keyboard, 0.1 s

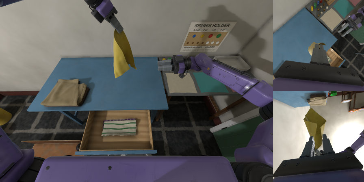R 132 377 438, -98 16 6, -4 10 -99, 27. L -79 205 487, 44 85 31, 58 0 -82, 2. Base. Head 0 55. Camera 1539, 0 82 57, 100 0 0

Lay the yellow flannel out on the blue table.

R> a2 f3 s1 k3 j3 L> x1
